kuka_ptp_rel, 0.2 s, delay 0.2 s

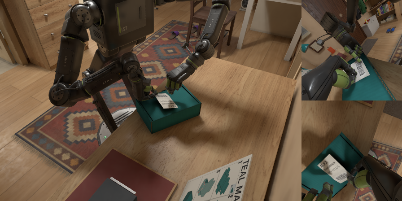R joints 29 40 -42 130 61 -97 162, 354 -81 98, 10 82 -57, -10 -56 -82, 0, tips 15 40 124, 17 51 126, 7 44 65, -10 42 58, -21 41 52. L joints 105 22 -130 100 -11 27 89, 407 -28 121, -5 -21 -98, 22 95 -22, 0, tips 17 -42 122, 24 -50 126, 6 -49 124, -10 -41 61, -21 -40 55. Torso joints 402. Base. Camera 936 -594 752, -57 48 -67, 66 75 -3

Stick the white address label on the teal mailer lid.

R: PTP_REL {A1 -0.03, A2 0.05, A3 0.04, A4 -0.01, A5 0.03, A6 0.04, A7 -0.05}
R: GRIP(0.5)
L: PTP_REL {A1 -2.42, A2 -0.94, A3 0.02, A4 -1.32, A5 -0.28, A6 -0.96, A7 -1.07}
